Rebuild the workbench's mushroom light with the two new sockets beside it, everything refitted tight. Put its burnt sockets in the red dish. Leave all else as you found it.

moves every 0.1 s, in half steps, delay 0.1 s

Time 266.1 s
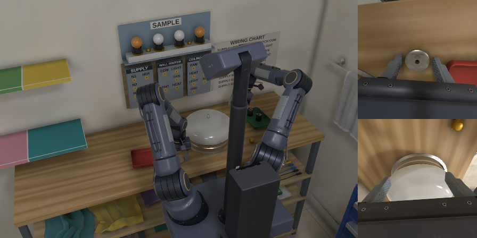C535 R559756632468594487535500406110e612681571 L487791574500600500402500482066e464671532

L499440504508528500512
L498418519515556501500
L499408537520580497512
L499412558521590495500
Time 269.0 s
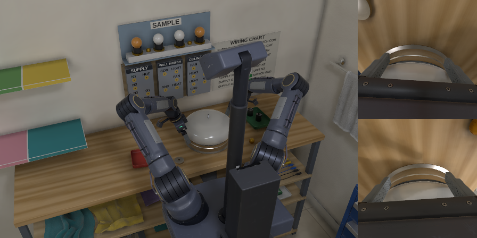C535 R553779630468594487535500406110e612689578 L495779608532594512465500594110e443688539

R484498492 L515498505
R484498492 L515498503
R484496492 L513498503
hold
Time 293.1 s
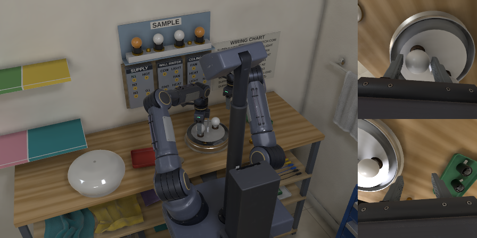C535 R556759647500600500564500577056e564674573 L514770610500600500542500591056e467691551

L499498496500622500500
L499498496500618500500
L500500498500618500500
L500500498500608500487e484526510
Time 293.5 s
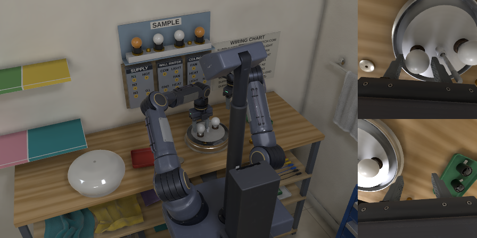C535 R556759647500600500564500577056e564674573 L514770610500600499597501523056e464695553

L500498498501566498500
hold
L500498498500500500500
hold
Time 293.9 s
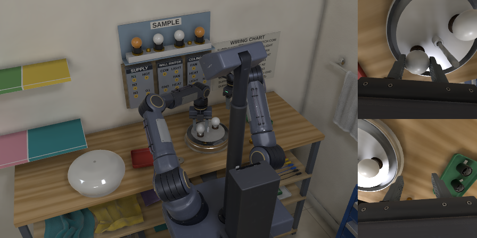C535 R556759647500600500564500577056e564673573 L514770610500600500600500494046e462697553

hold
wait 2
L500498498500452500500
L500498498500402500500
L500498498500386502500
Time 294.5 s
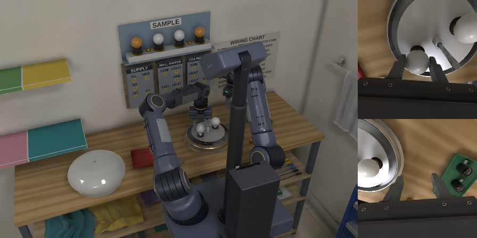C535 R556759647500600500564500577056e564673573 L514770610500600499598500519046e463695553

L500498498500384502500
L499498496500384500500
L499498496500382500500e515484494
L500498498500386500500
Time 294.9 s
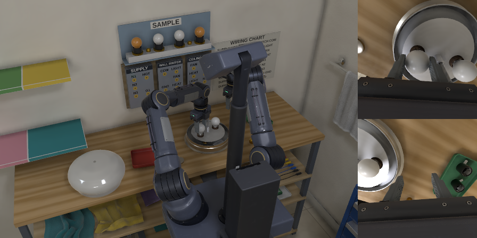C535 R556759647500600500564500577056e564674573 L514770610501600500549500587046e467690551

L499498496500384500500
L499498496500384502500
L499498496499386502500
L499498496500386500500
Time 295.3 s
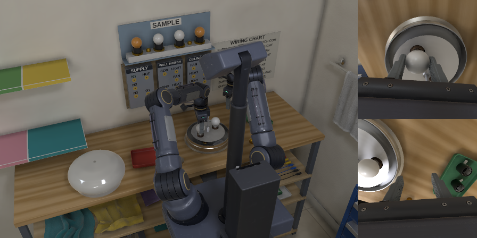C535 R556759647500600500564500577056e564673573 L514770610500600500464500593046e472686549

L499498496500386500500
L499498496500386500500e521492495
L499498496500382500500
L499498496500386500500
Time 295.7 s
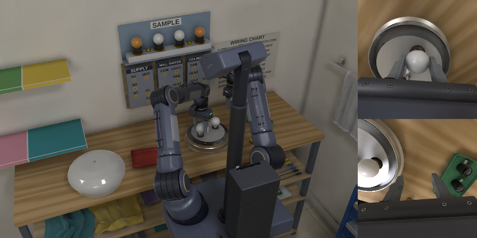C535 R556759647500600500564500577056e564674573 L514770610500600500406500533046e477683547

L499498496500386500500
L499498496500384500500
L499498496500384500500
L499498496500386500500
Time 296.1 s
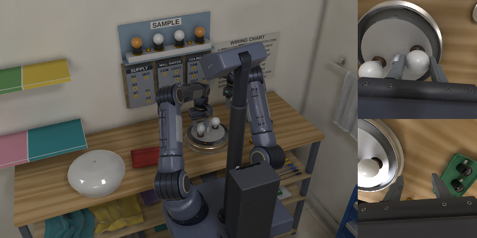C535 R556759647500600500564500577056e564674573 L514770610500600500413500450046e484680545

L499498496500382500500
L499498496500384500500
L499498496500386500500
L499496496500384500500e528496496
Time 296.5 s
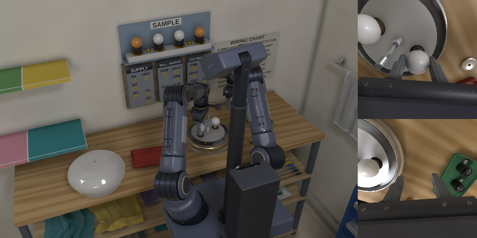C535 R556759647500600500564500577056e564674573 L514770610500600500483500401046e491678543

L500494498500392500500
L500496498500434500500
hold
hold
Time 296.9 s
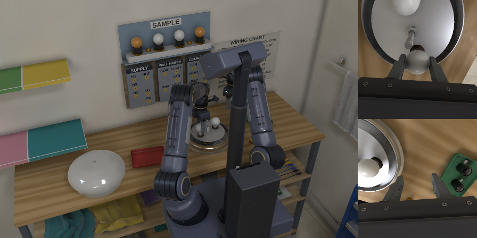C535 R556759647500600500564500577056e564674573 L514769610500600500544500410046e494677542

L498498499500500500500
hold
L499494496
L499474496
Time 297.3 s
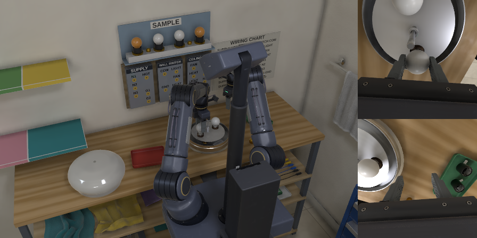C535 R556759647500600500564500577056e564674573 L514769610500600500544499410046e494677542

L495454495500508502500
L469446489500544500500
R497496495 L442452479500584500500
R481490482500502500500 L419478470500602500500
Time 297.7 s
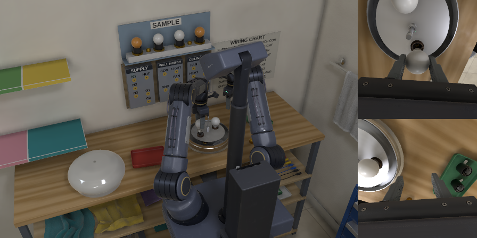C535 R557759647500600500564500577056e564673573 L510760609500600500523500403046e488672538

R466482467500504500500 L410502466500606500500
R450474454500504500500 L410522466500606500500
R442470446500504500500 L417534468500606500500
R439470442500506498500 L426550472500608500500
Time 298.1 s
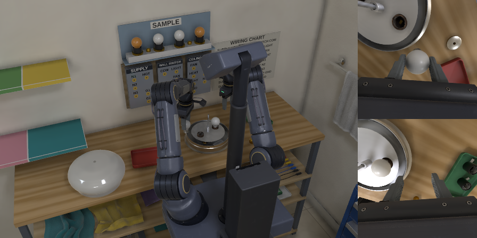C535 R548755640500600500566500575056e561668565 L491762602500600500447500415046e471670533

R441470442 L441564477500600500500e434524509
R449474450500504500500 L468566487500570500500
R460478460 L488560495500536500500
R478488476 L500544498500514500500
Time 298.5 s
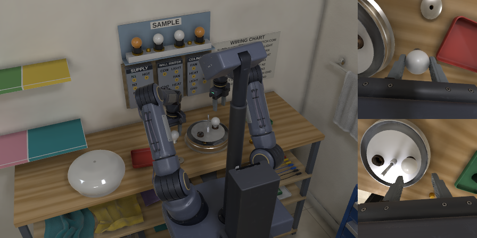C535 R536749629500600500568499573056e558663557 L481775599500600500408500462046e462675536

L501530498
L501514498
L500504498
hold
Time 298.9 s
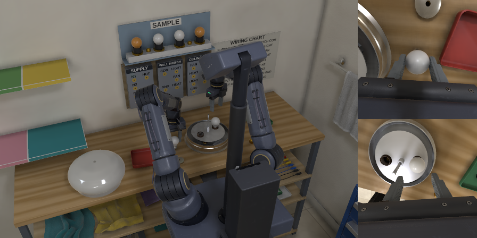C535 R534749627500600500569500573056e558663556 L481781599500600500406500465046e462676538

hold
R500522498500514500500e496508511 L500500498500500500510
R500546498500526500500
R500566498500532500500
R500570498500532500500
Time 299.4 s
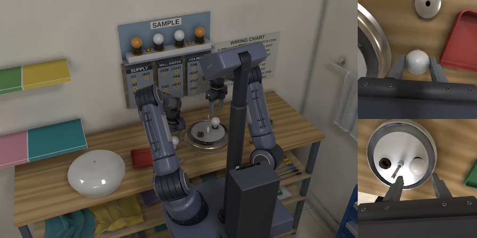C535 R534756627500600500577500564056e556665559 L481781599500600500406500465056e462676538

R501566498500520500500
R501556498 L501494498
R500542498 L501470498
R500528498502500500487 L500448498500502500476
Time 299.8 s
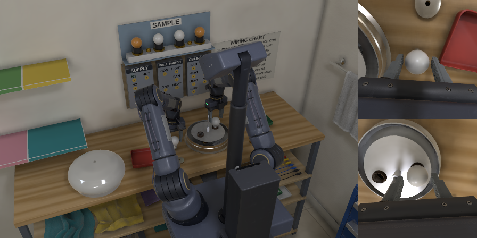C535 R534769627500600499584500554056e552669563 L481780599500600500406500465056e462675537

R501512498 L500450498500518500500
L501464498500534500500
L500482500500526500500
hold
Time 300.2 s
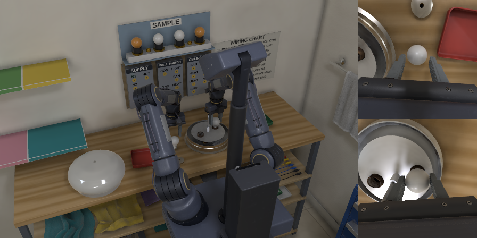C535 R534772627500600500584500554046e551670563 L481771599500600500402500480033e460673533

L501498498
R500498498500494500500
R500498498500468500500
R500498498500438500500
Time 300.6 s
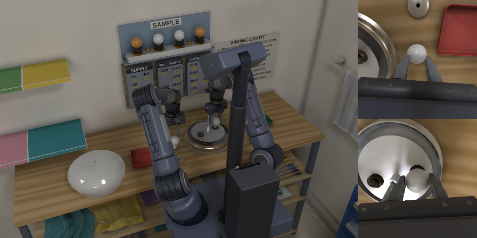C535 R534772627501600500582500558046e552670564 L481771599500600500402500481032e460673533

R500498498500422502500
R500498498500424500500
R500498498500452500500
hold
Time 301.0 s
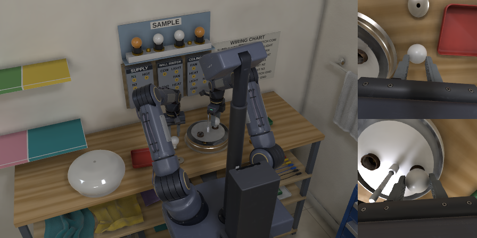C535 R534772627501600500542500591046e557669565 L481771599500600500402500481032e460673533

hold
hold
R500498498500452500500
R500498498500404500500
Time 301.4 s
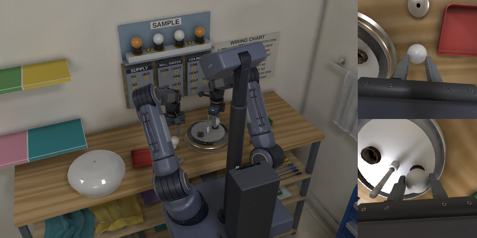C535 R534772627500600500535500594046e558669566 L481771599500600500402500481032e460673533

R500498498500388500500
R500498498500384500500
R500498498498384500500
R500498498498384500500
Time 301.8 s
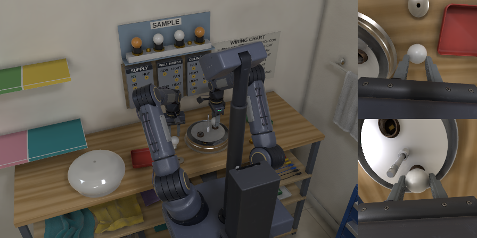C535 R534772627501600500453500588046e565670569 L481771599500600500402500481032e460673533

R500498498500382500500
R500498498500384500500
R500498498500384500500
R499498496500382500500
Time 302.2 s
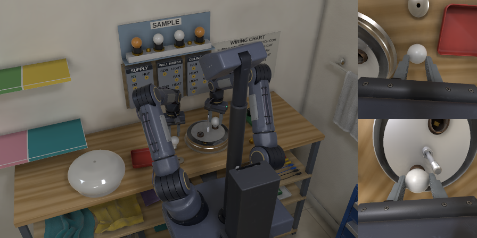C535 R534772627500600500402500520046e572671572 L481771599500600500402500481032e460673533

R500498498500386500500
R501498498500384500500e531516519
R501498498500386500500
R501498498500386500500
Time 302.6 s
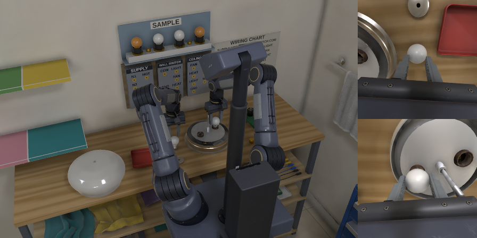C535 R534772627500600500422500438046e579674575 L481771599500600500402500481032e460673533

R501498498500384498500
R501498498500386498500
R501498498500386500500
R501498498500384500500
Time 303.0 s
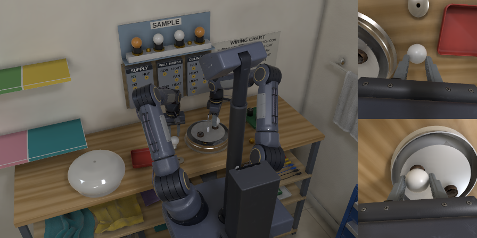C535 R534772627500600500497500400046e584677577 L481771599500600500402500481032e460673533

R501498498500384500500
R501498498500386500500
R502498500500384500500
R502498500500384500500
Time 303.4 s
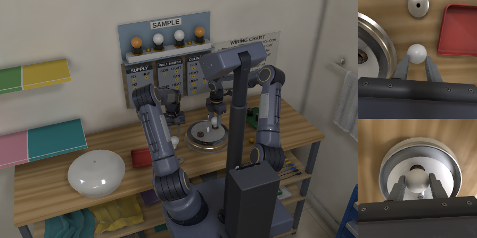C535 R534771627500600500575500434046e588680580 L481771599500600500402500481032e460673533

R502498500500386500500
R502498500500392500510e520522516
R500498500502438500500
R500498500502490500500
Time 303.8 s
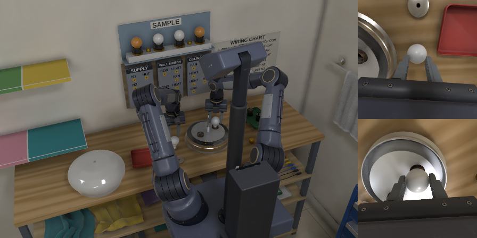C535 R534771627500600499600500507046e592683582 L481771599500600500402500481032e460673534

R500498498500550500500 L500500498
R499498496500596500500
R499498496500618500500
R500498498500618500500
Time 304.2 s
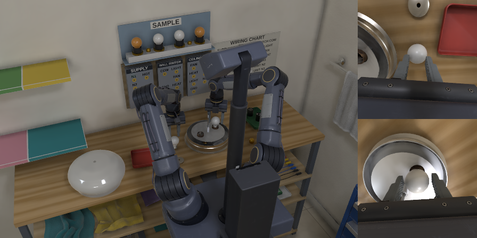C535 R534771627500600500593500463056e589680580 L481771599500600500402500481032e460673534

R500498498500620500500
R500498498500620500500
R499498496500620500500
R500498498500620500500
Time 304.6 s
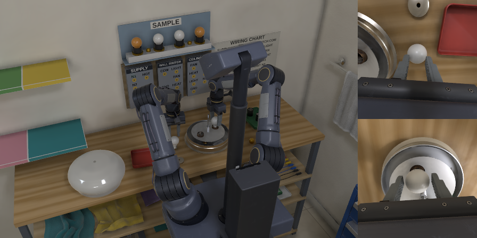C535 R534771627500600499529499404056e584677577 L481771599500600500402500481032e460673534

R500498498500620500500e479490490
R500498498500616500500
R500498498500618500500
R500498498500618500500
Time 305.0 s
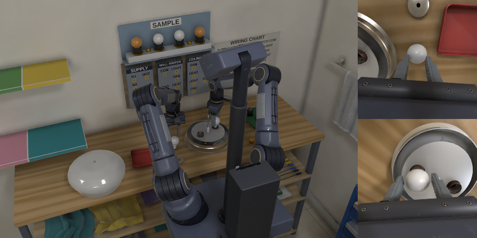C535 R534771627500600500444500417056e579674575 L481771599500600500402500481032e460673534

R501498498500620500500
R501498498500618500500
R499500496500616500500
R499500496500618500500
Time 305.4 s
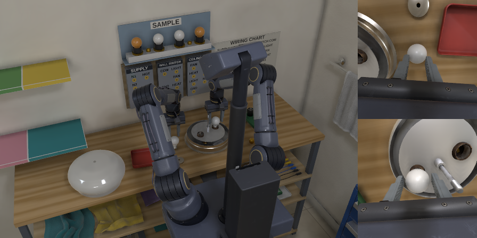C535 R534771627500600500400500493056e573671572 L481771599500600500402500481032e460673534

R500498498500618500500
R500498498500618500500
R500498498500620500500
R501498498500618500500e473498492
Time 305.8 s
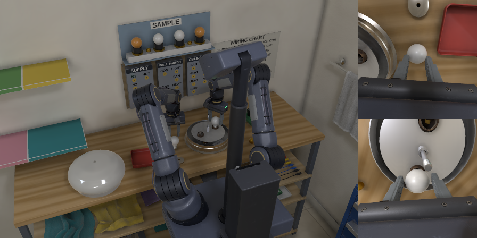C535 R534771627500600500432500573056e566670569 L481771599500600500402500481032e460673534

R501498498500618500500
R500500498500618500500
R500500498500618500500
R500498498500610500487
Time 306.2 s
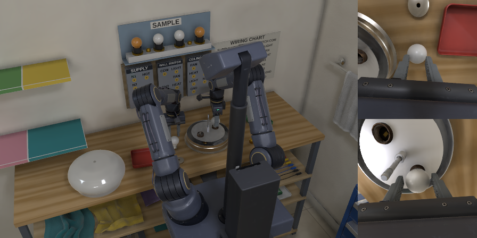C535 R534771627500600500515500599056e559669566 L481771599500600500402500481032e460673534

R500498498500564500500
hold
R501498498500500500500
hold
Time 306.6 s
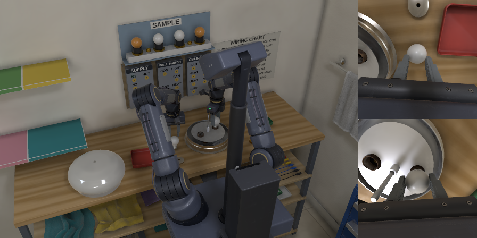C535 R534771627500600500552500585046e557669565 L481771599500600500402500481032e460673534

hold
hold
hold
R501498498500450500500
R501498498500400500500
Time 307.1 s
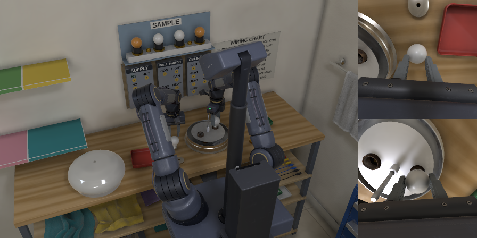C535 R534771627500600500547500588046e558669565 L481771599500600500402500481032e460673534

R501498498500382500500
R501498498500382500500
R501498498500382500500
R502498500500380500500
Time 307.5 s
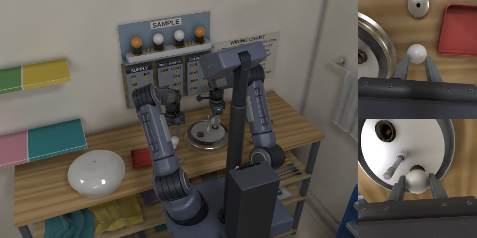C535 R534771627500600500462500593046e565670568 L480771599500600500402500481032e460673534

R502498500500382500500
R502498500500382502500
R500498500500382500500
R500498500502382500500
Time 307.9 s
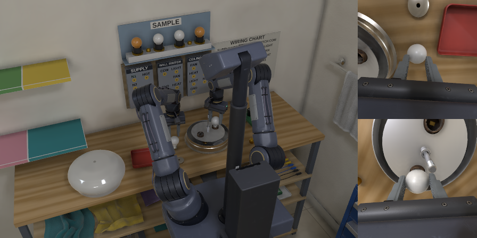C535 R534771627500600500404500529046e572671571 L480771599500600500402500481032e460673534

R500498500500382502500
R500498500500384500500
R500498500500382500500
R500498500500380502500e533516517
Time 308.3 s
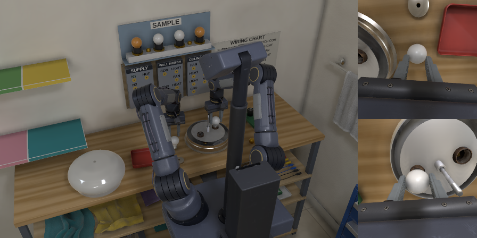C535 R534771627501600500418500443046e578673574 L481771599500600500402500481032e460673534

R500498500500382502500
R498498499500380500500
R498498499500382500500
R498498499500380502500
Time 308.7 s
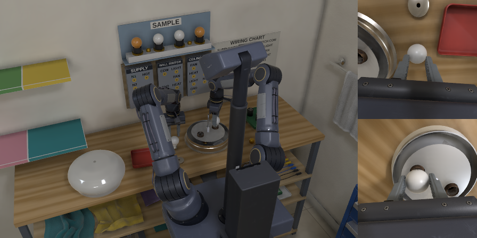C535 R534771627501600500492500400046e583676577 L481771599500600500402500481032e460673534

R498498499500380502500
R500498498500382500500
R500498498500380500500
R499498496500382500500
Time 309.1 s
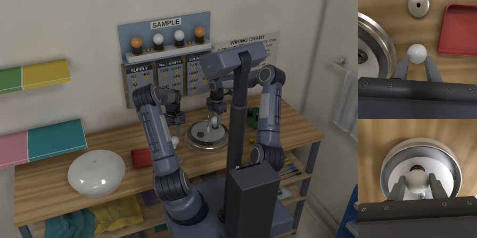C535 R534771627500600500574500432046e588680580 L481771599500600500402500481032e460673534

R499498496500382500500
R499498496500390500510
R499498496500434500500e513518511
R501498496500490500500
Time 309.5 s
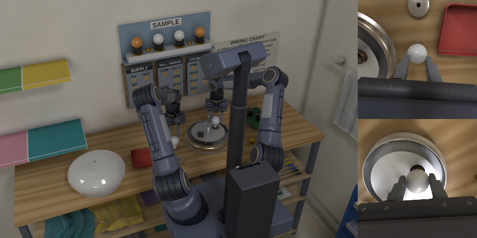C535 R534771627500600500600500507046e592683582 L481771599500600500402500481032e460673533

R501498496500550500500
R500498498500598500500
R498498499500616500500
R500498498500618500500
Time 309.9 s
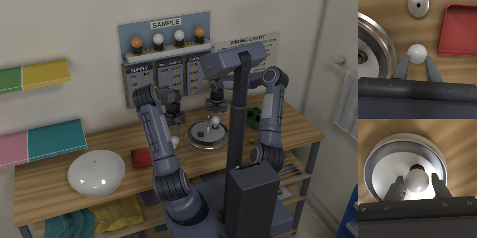C535 R534770627500600500592500462056e589680580 L481771599500600500402500481032e460673533

R500498498500618500500
R500498498500620500500
R500498498500618500500
R501498498500618500500
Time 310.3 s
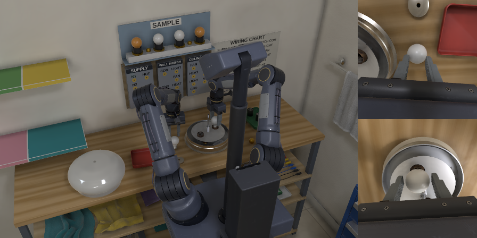C535 R534770627500600500529500404056e584677577 L481771599500600500402500481032e460673534

R501498498500620500500
R500498498500620500500
R500498498500618500500
R500498498500616500500e480492492
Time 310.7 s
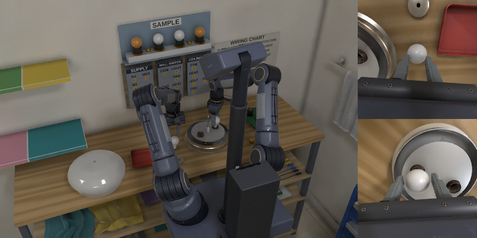C535 R534770627500600500444500417056e579673574 L481771599500600500402500481032e460673534

R501498498500620500500
R501500498500620500500
R499500496500620500500
R499498496500618500500
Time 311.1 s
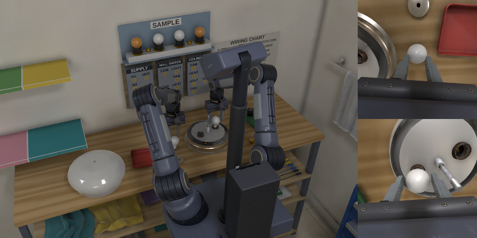C535 R534770627500600500400500493056e573671572 L481771599500600500402500481032e460673534

R500498498500618500500
R500498498500620500500
R500498498500618500500
R500498498500620500500
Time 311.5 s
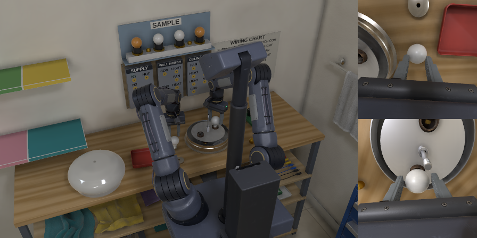C535 R534770627500600500432500574056e567670569 L481771599500600500402500481032e460673534

R500500498500618500500
R501500498500618500500
R501498498500618500500
R501498498500610500487
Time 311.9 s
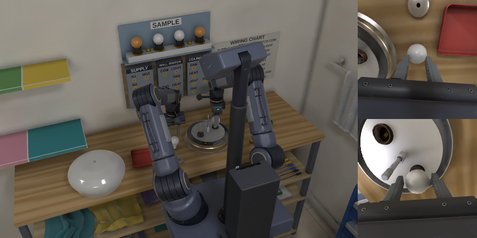C535 R534771627500600500515500599056e559669566 L481771599500600500402500481032e460673534

R500498498502564500500
R500498498502520500500
hold
hold
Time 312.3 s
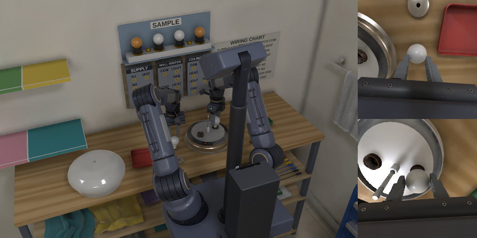C535 R534770627500600500552500586046e556669564 L481771599500600500402500481032e460673534

hold
hold
R501498498500452500500
R501498498500404500500e535504518
R501498498500386500500
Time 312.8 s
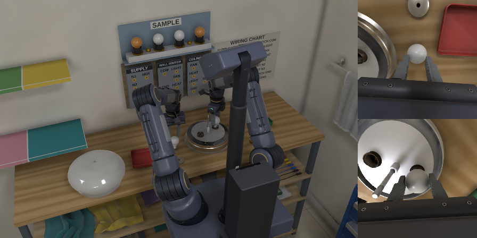C535 R534770627500600500529500596046e560669566 L480771599500600500402500481032e460673534

R501498498500388500500
R501498498500386500500
R501498498500388500500
R500498498500388500500
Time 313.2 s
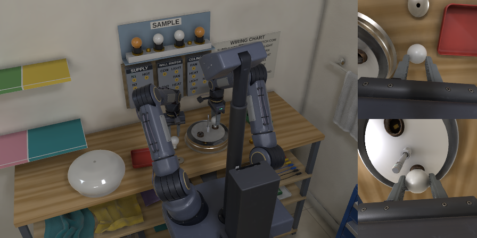C535 R534770627500600500448500585046e567669569 L480771599500600500402500481032e460673533

R500498498500386500500
R500498498500388500500
R500498498500388500500
R500498498500388500500
